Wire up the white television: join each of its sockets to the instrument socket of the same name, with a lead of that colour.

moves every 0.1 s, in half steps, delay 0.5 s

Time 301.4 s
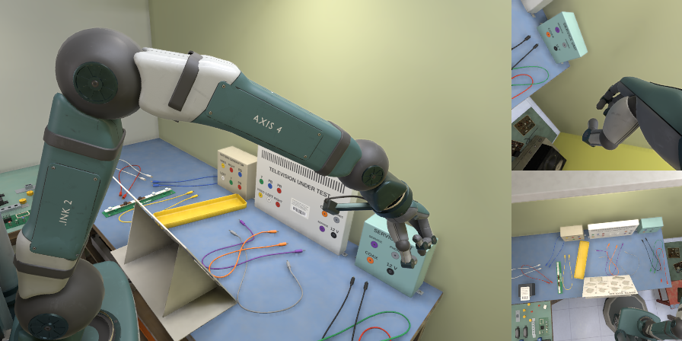C525 R578595363535586464572500569012t518528606i517567608m507544574e459518346

R473554586496476492500
R473552589496476492500
R473552589496476492500
R473552589496476492500
R472554587496476492500
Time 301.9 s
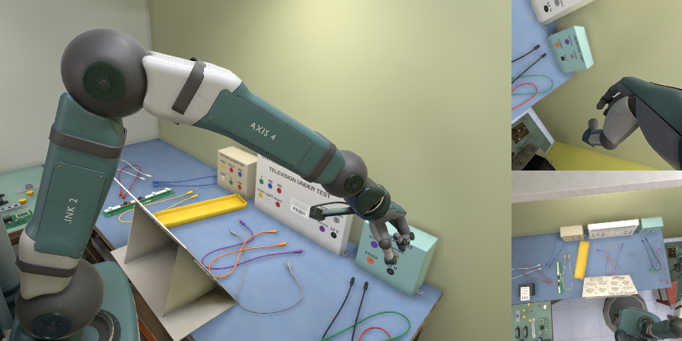C525 R573604378544584467562499579012t518528606i517567608m507544574e460519349

R472552587496476492500
R472552590497476490500
R471552589497478490500
R472554587499478492500
R472554587497478490500
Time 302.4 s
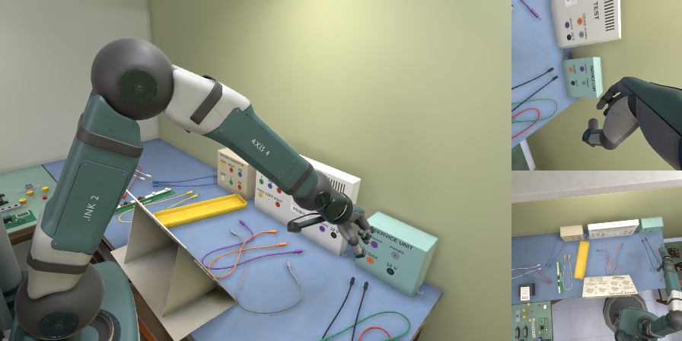C525 R567618401557578475542499591012t518528606i517567608m507544574e465522356

R472552587497478490500
R472550587499478492500
R471552589500480490500
R471554589500480490500
R470552586499480492500
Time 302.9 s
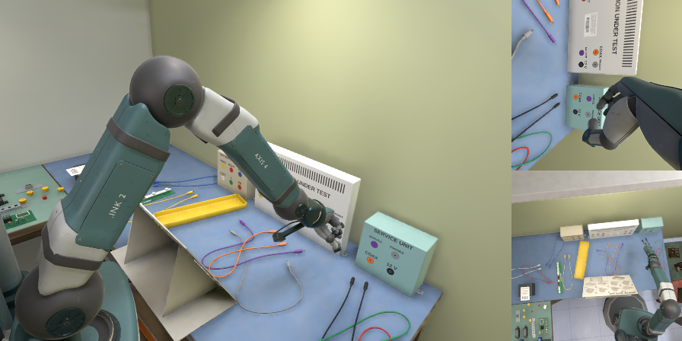C525 R561633425568572486522499598012t518528606i517567608m507544574e472529368

R471552585499480489500
R473556583500482490500
R472558580500482490500
R474556571499484492500
R478550557501488493500
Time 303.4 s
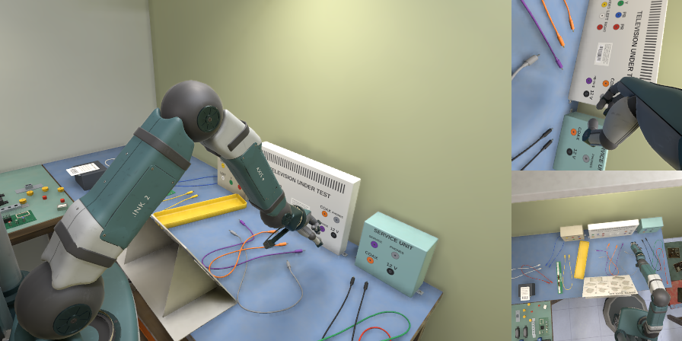C525 R554647448575566498503499600012t518528606i517567608m507544574e477540383

R487530533
hold
hold
R497498500500500500500
R499500502
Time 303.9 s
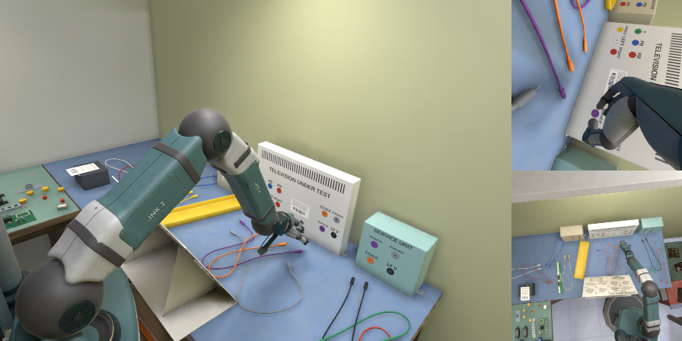C525 R548662468580559509488500599012t518528606i517567608m507544574e480555397

hold
R500510500
R500528500
R499544502
R496552502
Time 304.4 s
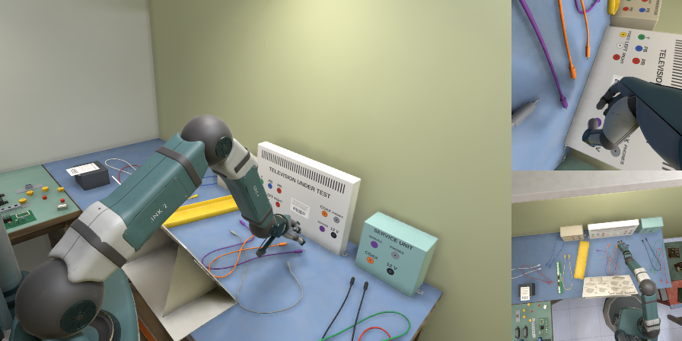C525 R547663470580559511487500599012t518528606i517567608m507544574e480556398

R496548502
R497542500
R497532500500500500500
R499522502
R500514500
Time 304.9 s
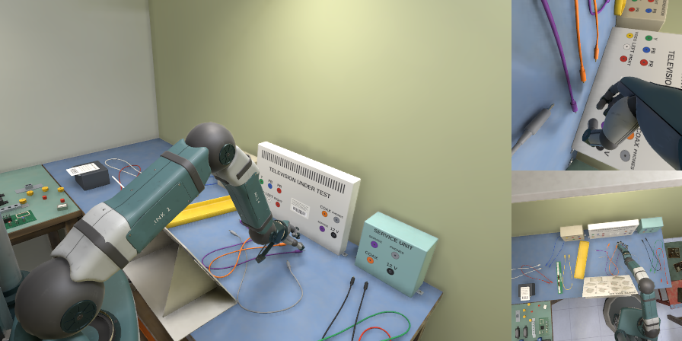C525 R547671470580559511487500599012t518528606i517567608m507544574e482562400

hold
hold
hold
R500502497t500504500i500495500
R501502496
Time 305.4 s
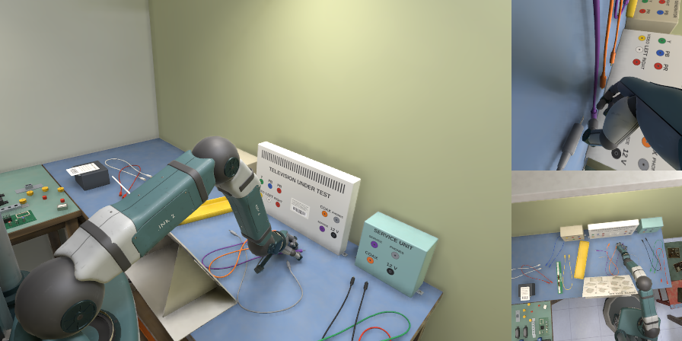C525 R547680470580559511487500599012t518528606i517567608m507544574e483569403

R501502496i501495500
R501502496i501495500
Rt501502500i501495500
Rt500498500i500495500
Rt500497500i500495500
Ri501495500
Ri501495500
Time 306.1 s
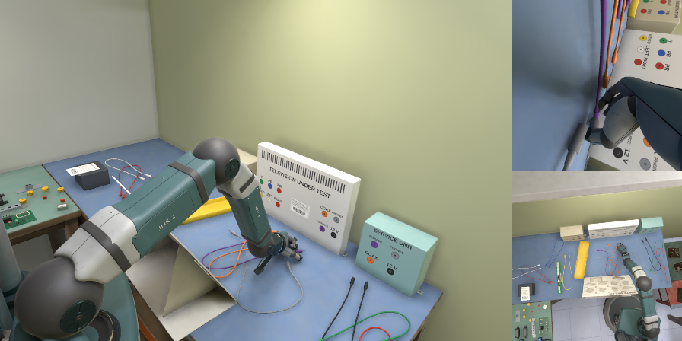C525 R547680470580559511487500599007t517531606i518562608m507544574e483569402

Ri501495499
Rt500502499i500497498
Rt501507498i501494496m500500498
Rt501509497i501493496
Rt501505499i501498498
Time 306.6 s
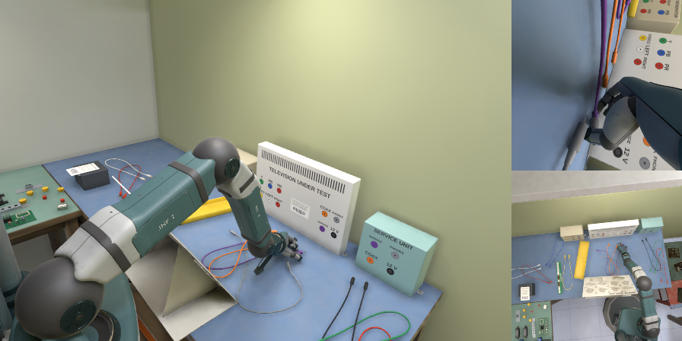C525 R547679469580559511487500599005t517530606i519556608m507544574e483568402

Rt500499499i499506499m499500501
Rt500495501i499511500m499500502
Rt500493502i498511501
Rt500494502i498510501
Ri499505500m500500501
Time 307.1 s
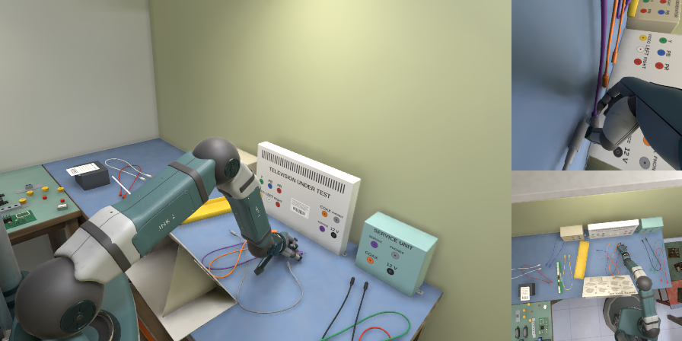C525 R547679469580559511487500599001t517533606i519554608m507544572e483568402

Rt501497500i500501500
Ri500498500
hold
Ri500499500
Rt501503500i501497499m500500499
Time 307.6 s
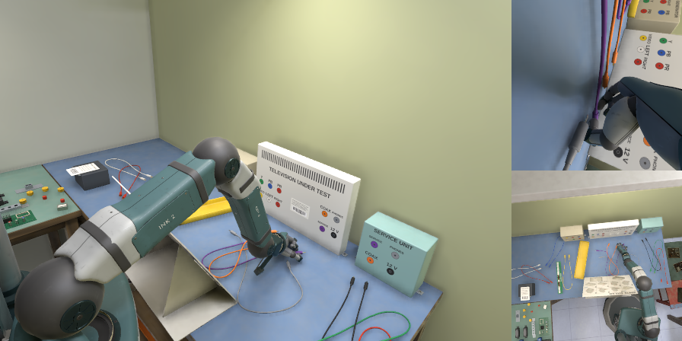C525 R547680469580559511487500599013t516528607i517567608m506544574e483569402

Rt501506499i501495498m500500497
R500500500t501506498
R496490499m500500497
R491476498t501501500m500500497
R492456497t500496502i499504502m500500502
R498444496m500499503
R507438495
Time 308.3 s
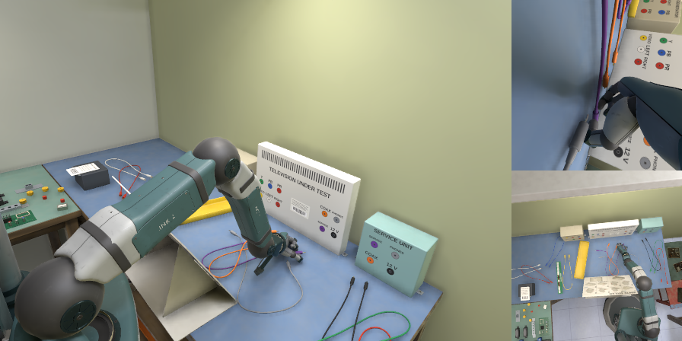C525 R547680469580559510487500599009t517529606i518564607m506543572e483569402

R509440495i500501500m500500502
R508460496500502500500
Rm500501501
hold
hold
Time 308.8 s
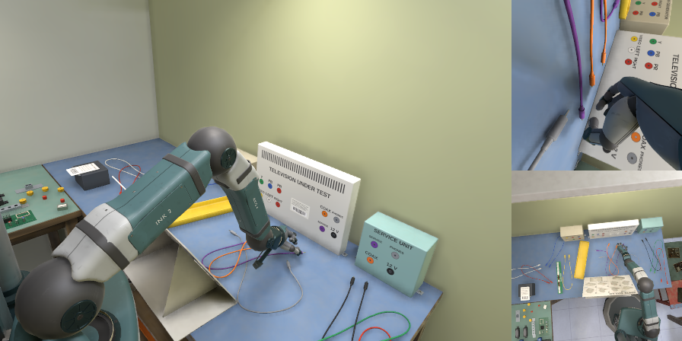C525 R545670468580559511487500599011t518529606i517566608m506543573e481559399

R500518500
R499540502
R499552502
R499552502498498499500
R499544502
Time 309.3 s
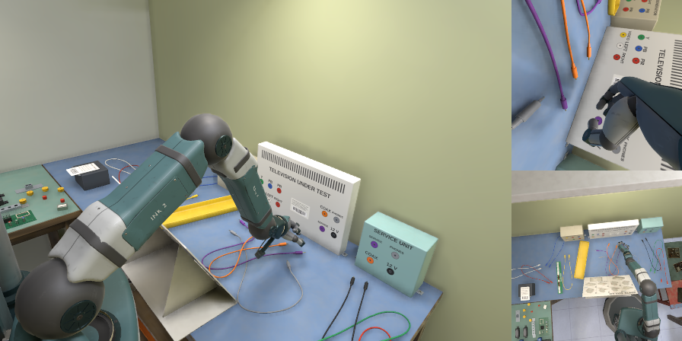C525 R547663468580559510488500599012t517528607i518566608m506543574e480555397

R499536502
R499528502
R498520499
R498510499
hold
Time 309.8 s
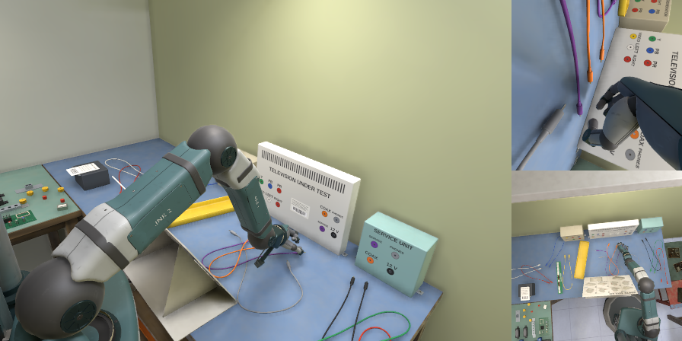C525 R547674468580559510487501599012t517528607i518566608m506543574e483564401

hold
hold
Rt501505500i500495500
R500502500
Ri501495500
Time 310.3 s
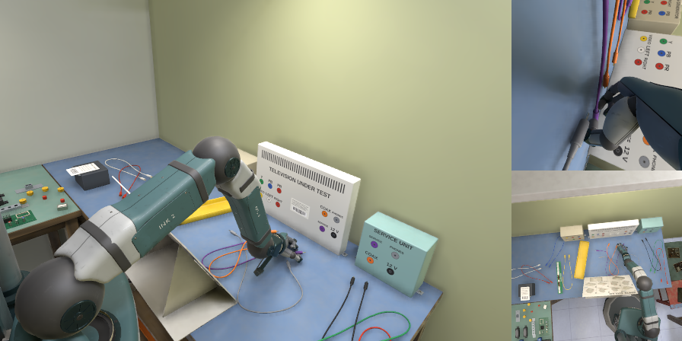C525 R546680468580559510487501599012t517528606i518566608m506543574e483568402

Ri501495500
Ri501495500
Rt500498500i500495500
Rt500496500i500495500
Ri500495500
Ri501494500
R501504498i501494499
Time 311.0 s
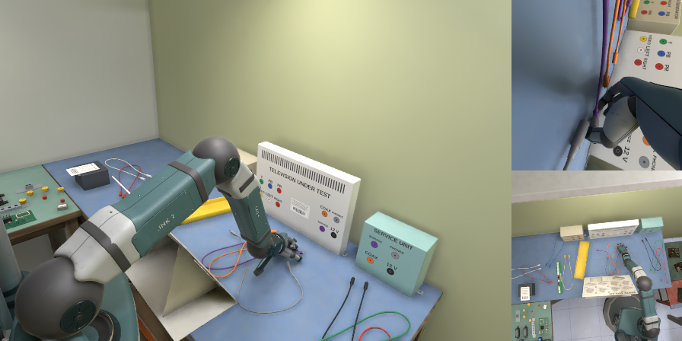C525 R546680468580559510487500599005t517533606i518561608m506543574e483568402

R501504498500500500500t500502499i500498498
Rt501507498i501494496m500500498
Rt501511496i502491494m500500497
Rt501511495i502490494m500500497
Rt501511495i502488494m500500497
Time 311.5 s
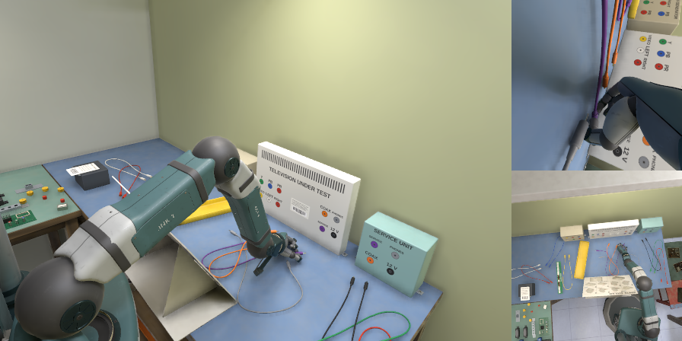C525 R546679469580558511487500599005t517529606i519555609m506543574e483568402

Ri502488493m500500497
Rm500500497
Rt501510494m500500497
hold
Rm500500497
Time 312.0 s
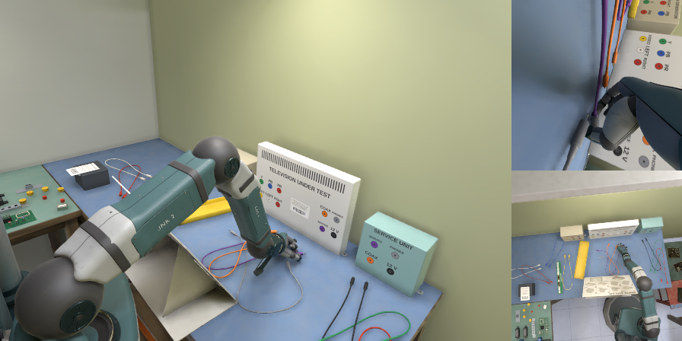C525 R546679468580558511487500599001t518533606i520555608m506543571e483568402

hold
R501496498m500500497
R501482498
R503464500498498499500t501508495i502489493m500501498
R503450500494496498500t501504497i501492496
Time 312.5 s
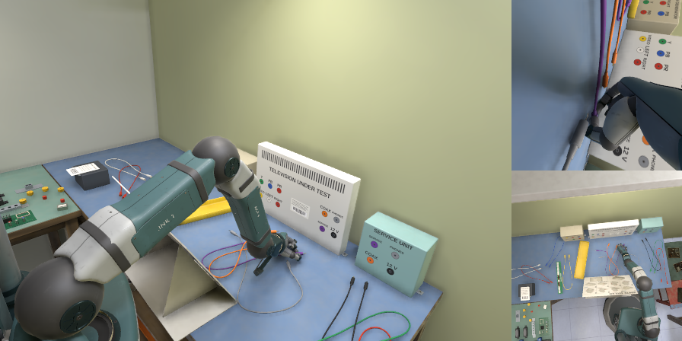C525 R546679468580558511487500599001t517533607i519554608m506544567e483568402

R503454500487492494500t501503497i501493496m500501499
R504466501477488490500
R507478501471484488500
R508484499470482486500t499503497
R508486499470480486500
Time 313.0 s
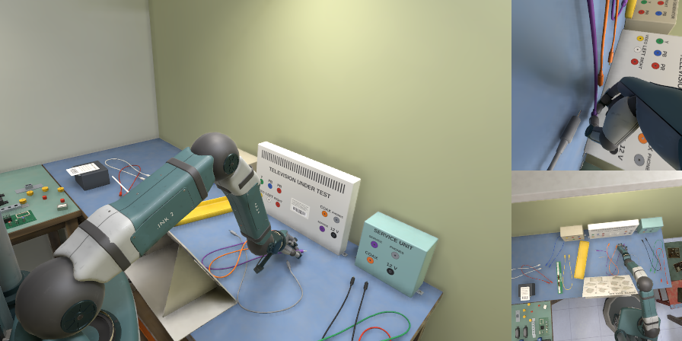C525 R546674468581558510486502599001t518533607i519554609m506544563e482562400

R506484499471480488500
R506484499471480488500
R508484499470478489500
R508486499472478490500
R507486498472478490500
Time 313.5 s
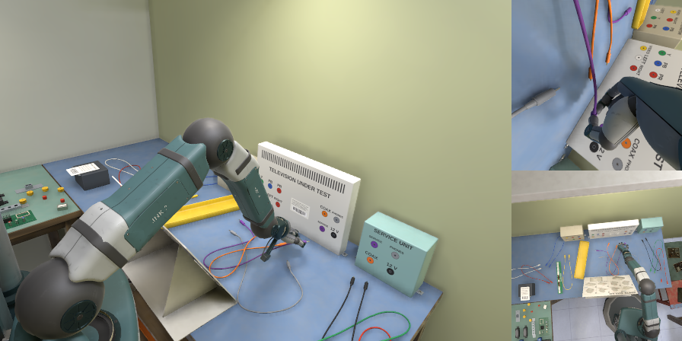C525 R548666468585552509474526593001t519534607i519554609m506545562e480557398

R507484498473476489500
R508484499475476490500
R509488502473476492500
R510490503475478493500
R518500509481482495500
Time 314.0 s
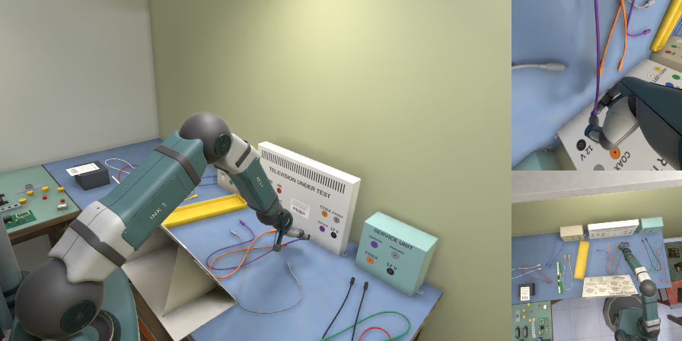C525 R550662468588545514461553575001t518534607i519554609m506545562e479554397

R528516522488490496500
R534522532494496498500
R530518529
R521510519
R508506509
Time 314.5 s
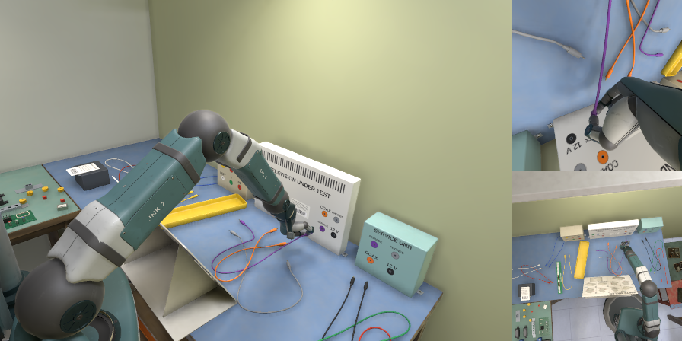C525 R552659469588542523452572550001t518534607i519554609m506545562e479554396

R500502503
hold
hold
R500500500500500500500
hold
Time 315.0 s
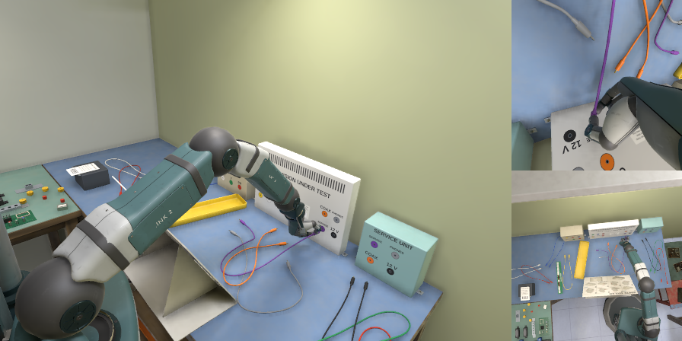C525 R560663476587543524451574545001t518534607i519554609m506545562e483563400

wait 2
R502500501501496496500
R503500505502492491500
R505502507500490490500
R505502507499492492500
R505502507499496494500
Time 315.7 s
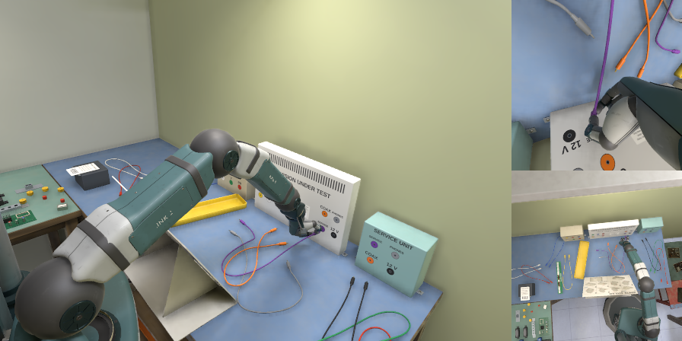C525 R560663476587542525451574546001t518534607i519554609m506545562e483563400

R505502507t498503498
R502502507
R502504507500500500500
R502502504
R505500504
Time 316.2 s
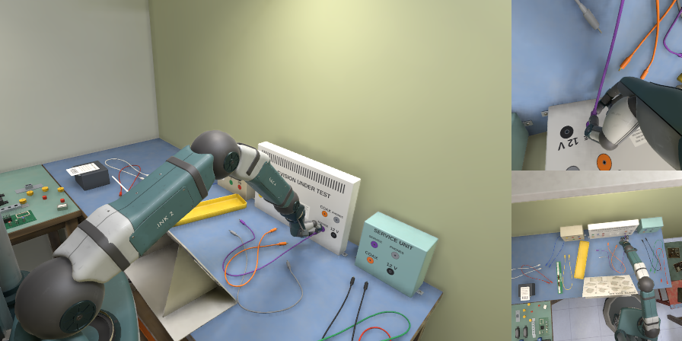C525 R561663478588536530454578543001t518534607i519554609m506545562e483565400

R506498505t499503497i502492495
Rt499504497
R505500504t499506496i502490493
Rt499507496i501489493
Rt500508495i501488492
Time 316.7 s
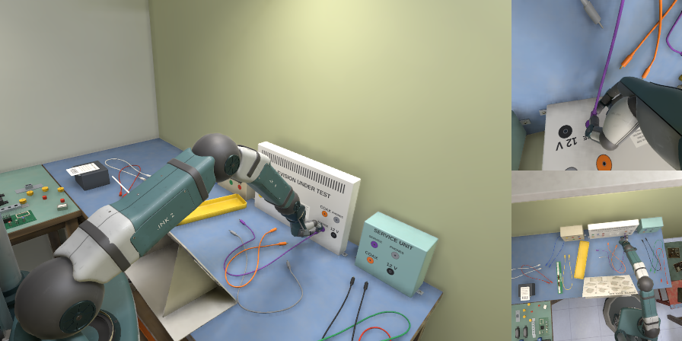C525 R562664479588536531454578543001t517534607i519554609m506545562e484566401

Rt500509495
Rt501511493i501486490
R502500504t501515491i503483487
R503500505
R505500509t501517490i504481487
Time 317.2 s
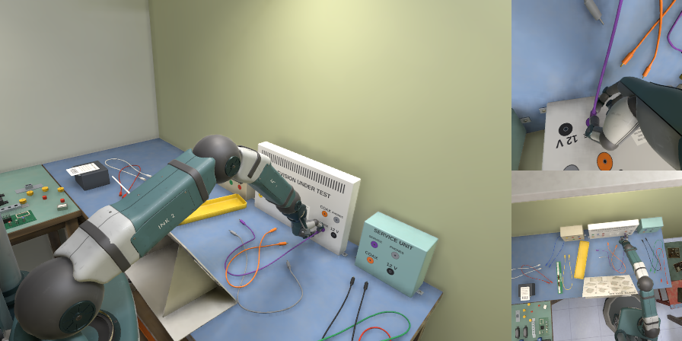C525 R562663480588536531454578543001t517534607i521554609m506545562e484567401

R509500512
R511498511
R513500513
R514502511
R516502512
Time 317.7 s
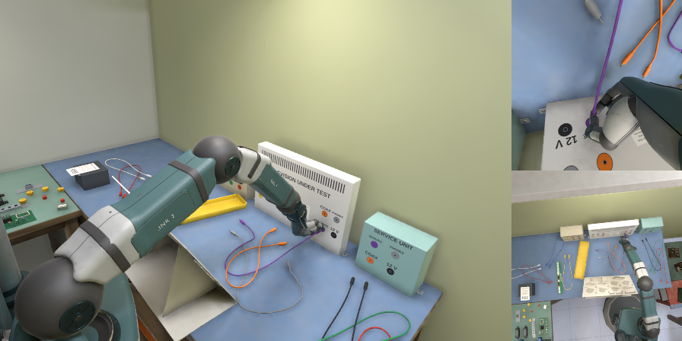C525 R562664480588536531454578542001t518534607i519554608m506545562e484568401

R516504512
R513504510
hold
hold
R508504503t502513493i503486491
